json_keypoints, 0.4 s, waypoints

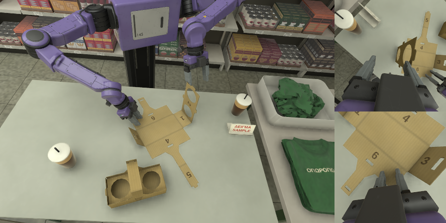R 503 -208 19, 26 40 -88, 84 -55 0, 30. L 522 73 205, 42 6 -91, 12 -99 -1, 80. Base. Camera 981 -316 767, -51 28 -81, 40 91 7
{"right": {"points": [471.6, -255.4, 124.6, 482.1, -194.3, 18.9, 523.9, -221.6, 19.0]}, "left": {"points": [471.3, 66.0, 313.8, 527.7, 23.3, 204.7, 515.5, 122.4, 205.3]}, "base": [0.0, 0.0, 0.000]}

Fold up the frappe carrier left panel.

{"right": {"points": [472.2, -255.1, 121.5, 482.5, -194.1, 15.6, 524.3, -221.4, 15.8]}, "left": {"points": [474.6, 36.5, 305.3, 531.2, -6.9, 196.7, 519.4, 92.3, 196.8]}}
